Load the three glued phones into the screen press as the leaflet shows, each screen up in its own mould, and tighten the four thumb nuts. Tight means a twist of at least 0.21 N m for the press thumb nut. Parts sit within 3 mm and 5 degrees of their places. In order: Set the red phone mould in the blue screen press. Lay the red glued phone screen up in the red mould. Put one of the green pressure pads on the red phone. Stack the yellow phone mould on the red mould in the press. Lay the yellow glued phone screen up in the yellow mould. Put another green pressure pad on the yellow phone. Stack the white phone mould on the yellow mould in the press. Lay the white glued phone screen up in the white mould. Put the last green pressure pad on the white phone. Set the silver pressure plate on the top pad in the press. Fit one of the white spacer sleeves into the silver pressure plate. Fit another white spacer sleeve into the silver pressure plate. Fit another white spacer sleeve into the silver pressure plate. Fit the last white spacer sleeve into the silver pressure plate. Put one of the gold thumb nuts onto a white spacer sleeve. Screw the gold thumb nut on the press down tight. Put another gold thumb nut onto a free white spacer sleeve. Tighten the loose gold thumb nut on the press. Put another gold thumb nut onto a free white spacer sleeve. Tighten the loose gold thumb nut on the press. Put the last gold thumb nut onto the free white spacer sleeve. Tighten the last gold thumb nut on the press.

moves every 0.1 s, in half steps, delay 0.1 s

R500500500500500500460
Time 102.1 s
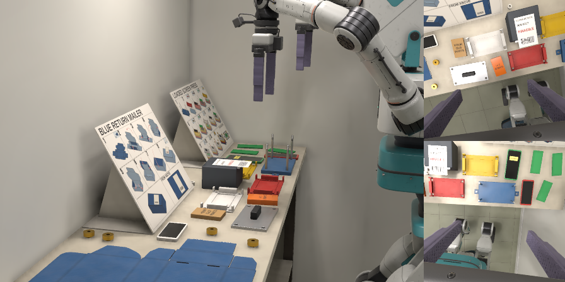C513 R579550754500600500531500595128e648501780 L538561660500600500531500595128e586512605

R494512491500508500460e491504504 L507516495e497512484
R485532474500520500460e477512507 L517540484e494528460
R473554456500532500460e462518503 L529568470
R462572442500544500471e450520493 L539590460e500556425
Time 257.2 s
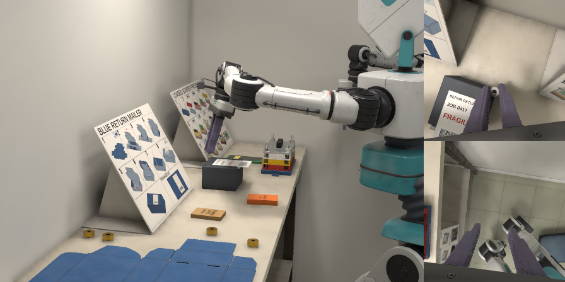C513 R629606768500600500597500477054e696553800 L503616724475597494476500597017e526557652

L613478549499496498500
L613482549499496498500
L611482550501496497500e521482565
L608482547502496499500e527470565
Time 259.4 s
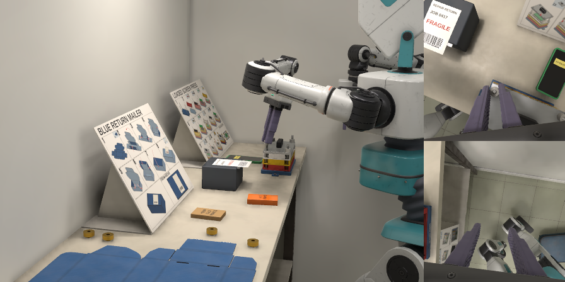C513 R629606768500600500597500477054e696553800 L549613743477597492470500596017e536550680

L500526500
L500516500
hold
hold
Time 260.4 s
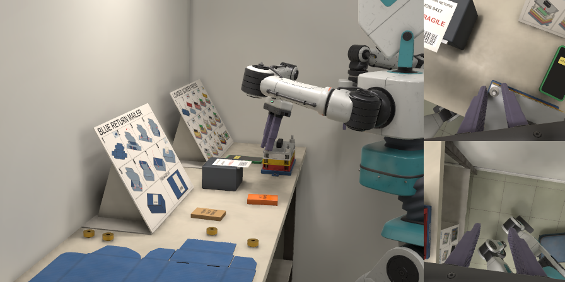C513 R629606768500600500597500477054e696553800 L549619743477597493470500596027e535553680

hold
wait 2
L500470500
L498442494
L491430469502498499500e492462467
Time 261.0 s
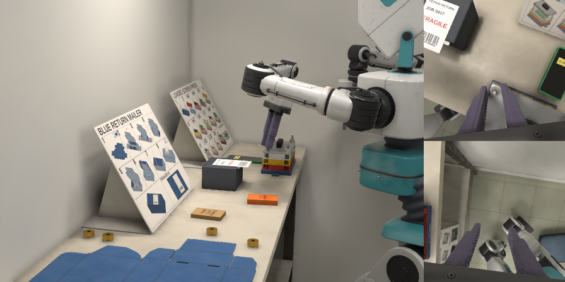C513 R629606768500600500597500478054e696553800 L549614743477597493470500596026e535552679

L480442437501494497513e483452434
L469472405501490496500e472470404
L464504386500490494500e465502383
L462518380502490493500
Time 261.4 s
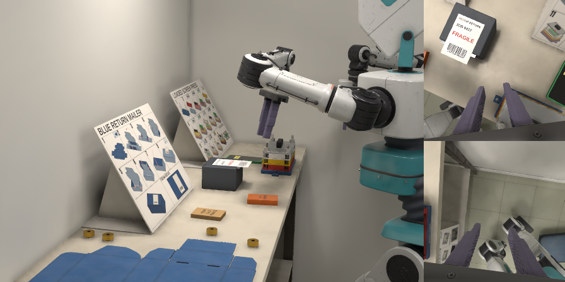C513 R629606768500600500597500478054e696553800 L544605728479598493466500594039e532544666

L461520378502490493500
L463520377500490494500
L461522378501488496500
L461522378501488496500
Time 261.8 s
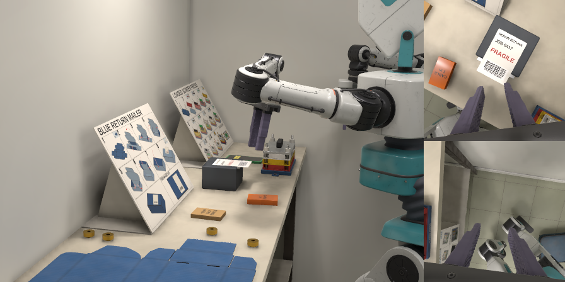C513 R629606768500600499597500478054e696553800 L536609702484599494459499591039e527550637

L461520378500490494500
L462520380500490494500
L462520380501490496500
L462520380501490496500
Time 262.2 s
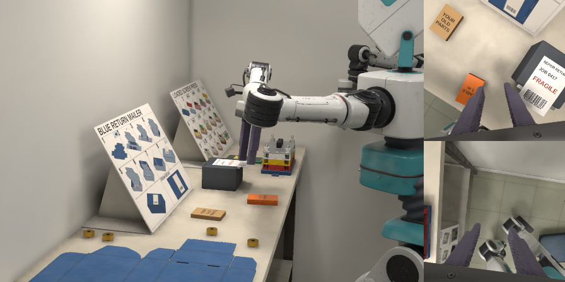C513 R629606768500600499597500478054e696553800 L527614675489599494452500588039e533560609

L462522380501488496500
L462524380502488495500e579546419
L462522380502490495500e579546430
L462522380502490495500e574528444
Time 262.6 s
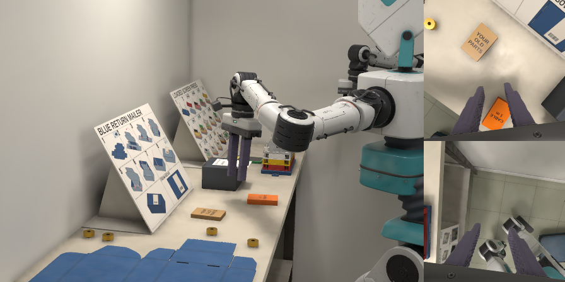C513 R629605768500600499597500477054e696553800 L519619649493600496445499584039e549570587

L462522380501490496500e570502452
L460522381501490497500e564496460
L460522381501488497500e551486471
L461520384501488497500e539488480
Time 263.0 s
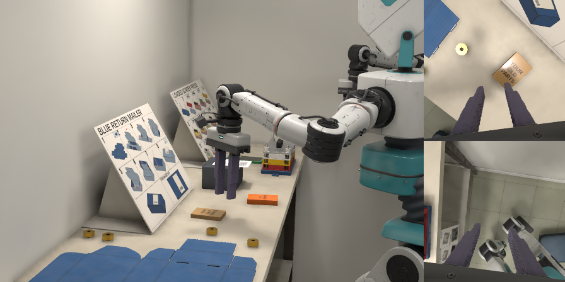C513 R629606768500600500597500477054e696553800 L511624623497600498439500579039e565573576

L464518392501490497500
L473516416501494497500
L480512443499496498500
L488504472500498500500
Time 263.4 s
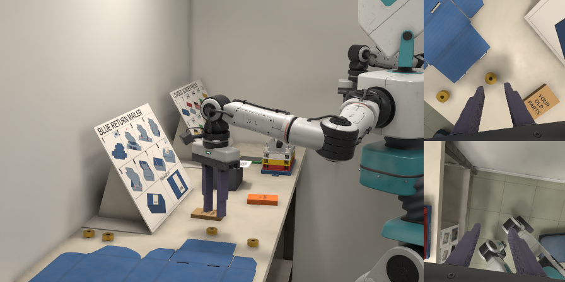C513 R629606768500600500597500478054e696553800 L504628602500600500434500575039e572571572

hold
L498500501
hold
hold
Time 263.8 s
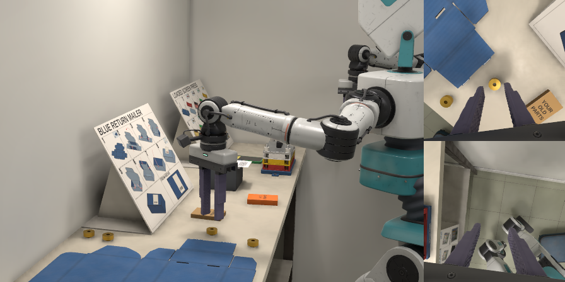C513 R629606768500600500597500477054e696553800 L503628600500600500433500575039e572571572

hold
L501512502
L501526502
L500538500
L500544500
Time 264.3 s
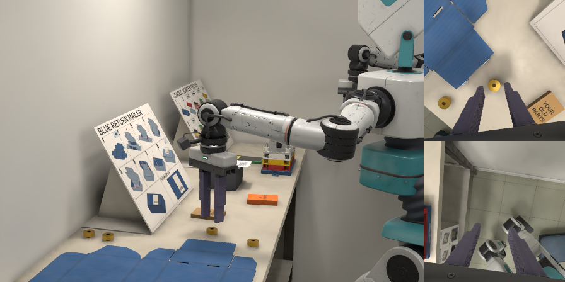C513 R629606768500600500597500478054e696553800 L503631600500600500434500575039e572571572

L502536499
L502524499
L500512500
L500506500
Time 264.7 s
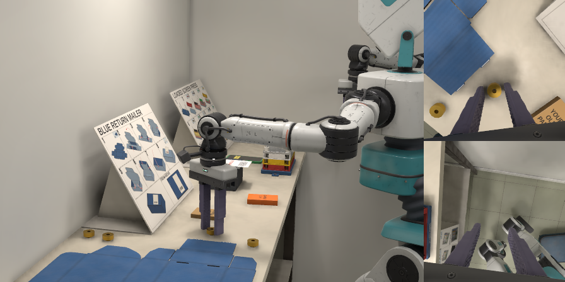C513 R629606768500600500597500478054e696553800 L503638600500600500434500575039e573571572

hold
hold
L500500500500500500479
hold
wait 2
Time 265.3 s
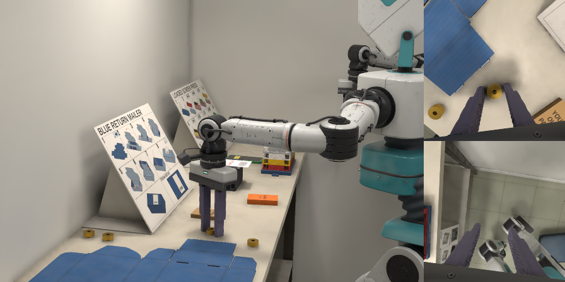C513 R629606768500600500597500477054e696553800 L503639600500600500433500575039e573571572

hold
hold
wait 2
R521500476 L503472509e500502500
R542500451 L509448526e500502500
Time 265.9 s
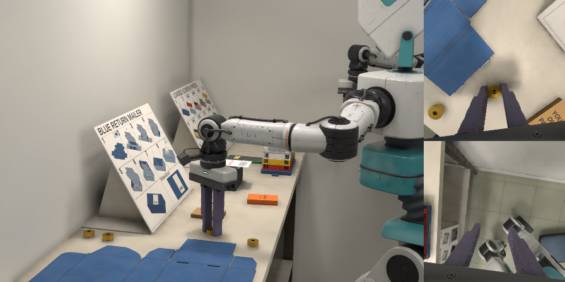C513 R629606768500600500597500478054e696553800 L503639600500600500433500575027e573571572

R549498447 L526448561500498500500e494500502
R540500456 L538462597e482502509
R523502475 L547472615499498498500
R507500491499500498500 L548476619
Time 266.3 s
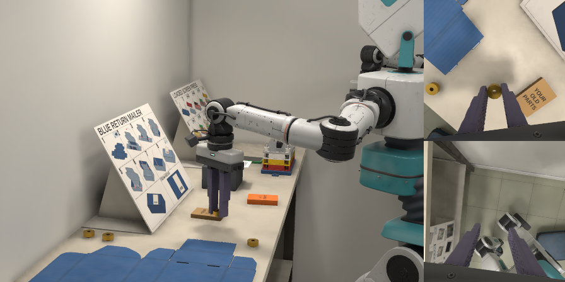C513 R637605759499600500597501478054e700551799 L507630610500600500433500574027e571572573

L549480621502498499500
L550482622502498499500e443494531
L550482622e429494546
L549480621
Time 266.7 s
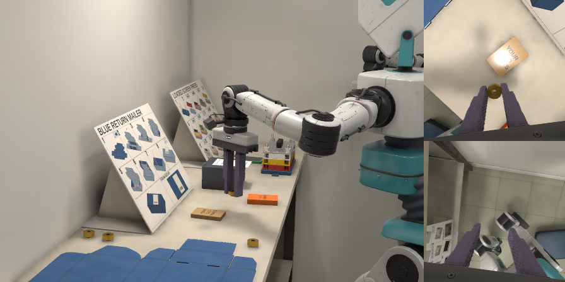C513 R639605756500600500597500477054e699551799 L517625635499600500432500573027e561570578

L549478621502498499500
L550480622
L550480622501498497500
L549482621
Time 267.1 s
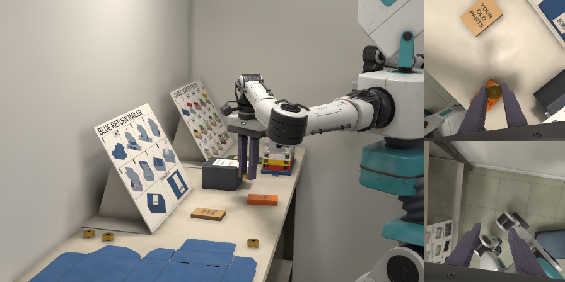C513 R639605756500600500597500478054e699551799 L530620665499600499431500572027e544566593

L549482621502498499500e436472614
L550482622
L547482621503498501500
L549484621502498499500
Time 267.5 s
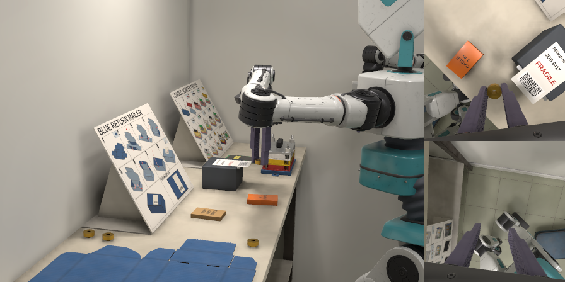C513 R639605756500600500597500478054e699551799 L541616691500600499430501572027e529560618

L549484621502498499500
L550484622502498499500e499472630
L548484623
L547484621503498501500
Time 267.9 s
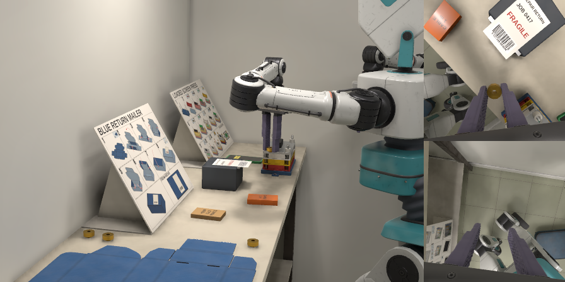C513 R639606756500600500597500478054e699551799 L552612717500600499429501570027e526555648

L547486621
L548488623
L548492623502498499500
L547494621e565490606
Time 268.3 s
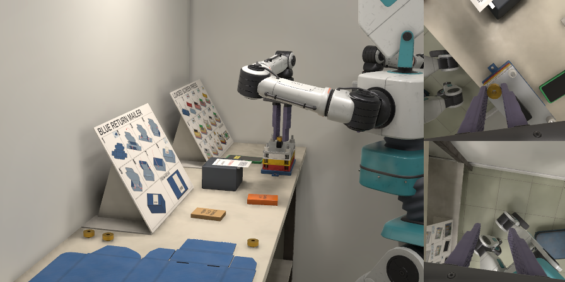C513 R639605756500600500597500478054e699551799 L561610740500600499428501570027e533552676

L545494620504498501500e574492601
L542494612e581492592
L533498588
L519498561503500501500
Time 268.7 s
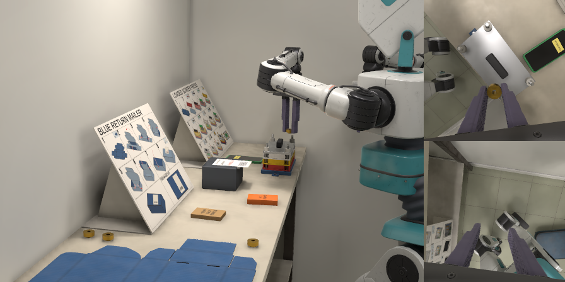C513 R639606756500600500597500478054e699551799 L573608769501600499427501568027e550550698

L507504532
R500500500 L500510511
L496510501
hold
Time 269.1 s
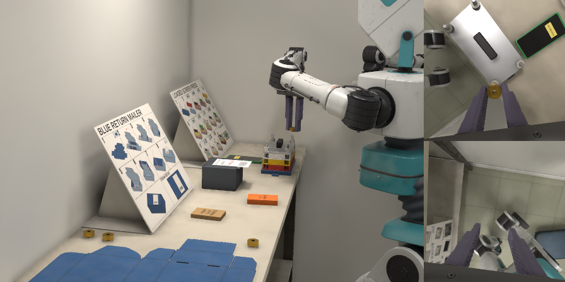C513 R639605757500600500597500478054e699551799 L576609777500600500427500568027e557551705

L499502498
hold
hold
L498500501
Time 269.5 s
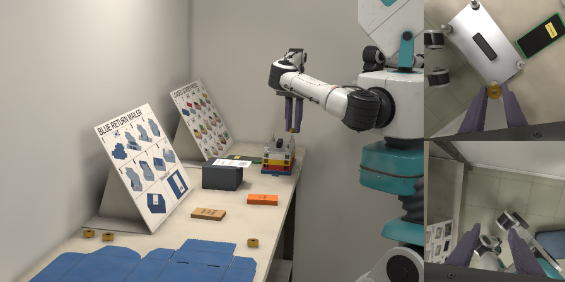C513 R639606757500600500597500478054e700551799 L576610777500600500427500568027e557551705

hold
hold
L501502502
L501504502
L501510502
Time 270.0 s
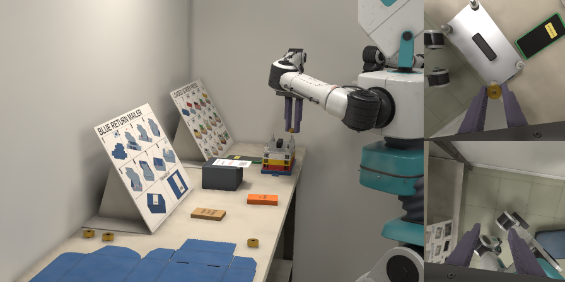C513 R639606757500600500597500478054e700551799 L576610777500600500427500568027e557552705

L500514500
L500516500
L500516500
L501516502
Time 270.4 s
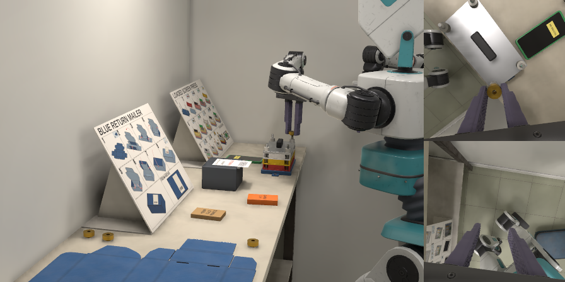C513 R639606757500600500597500478054e700551799 L576613777500600500427500568027e557553705

L499512503
hold
L499502503
hold
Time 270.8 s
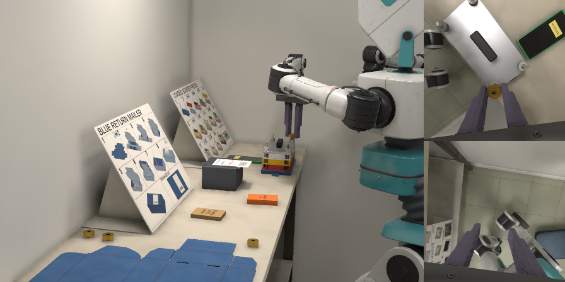C513 R639606756500600500597500478054e700551799 L576615777500600499427500568027e557554705

hold
L499502503502546499500
L501502502502594499500
L501502502502614499500e497502499
L501502502500616500500
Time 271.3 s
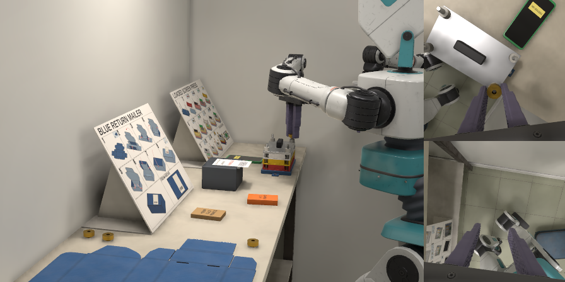C513 R639606756500600500597500478054e700551799 L576615777500600500463500593027e556555705

L499502503502616499500
L499502503502616499500e498502501
L499502503500618500500
L499502503502618499500
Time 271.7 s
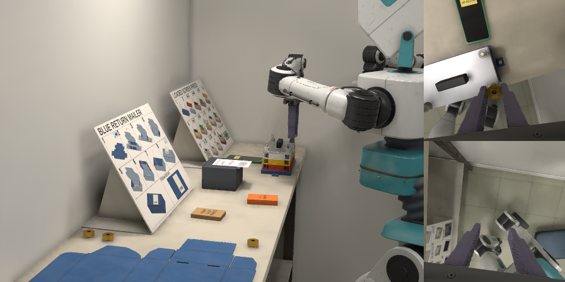C513 R639606756500600500597500478054e700551799 L576615776500600499547500588027e556555705

L499502503502616499500
L499502503500616500500e499502498
L499502503502616499500
L499502503502616499500
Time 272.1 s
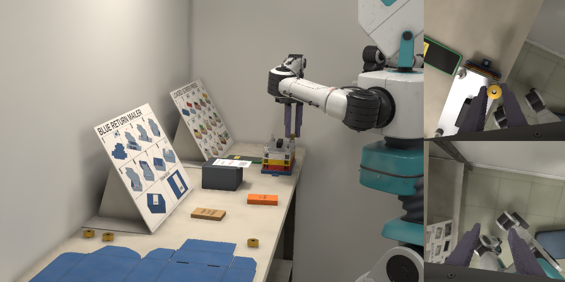C513 R639605756500600500597500478054e700551799 L576615776500600499595500532027e556556705

L499502503500616500500e503500501
L499502503500616500500
L499502503502616499500
L499502503502616499500
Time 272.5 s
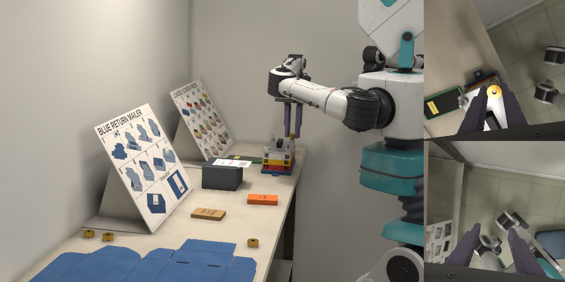C513 R639606757500600500597500477054e700552799 L576615776500600500580500441027e556557705

L499502504500616500500e503500501
L499502504500616500500
L501502504502616499500
L501502504502618499500e497500499
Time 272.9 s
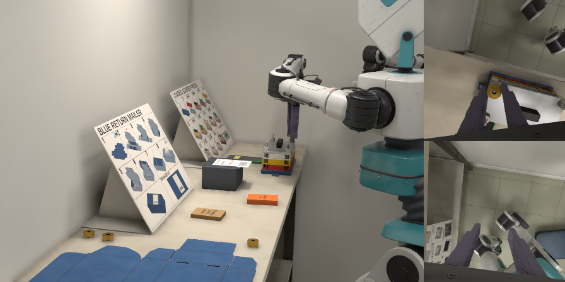C513 R639605756500600500597500478054e700551799 L576615777500600500508500400027e556557705

L501502502500618500500
L501502502500616500500
L501502504500616500500
L501502504500616500500e503500501
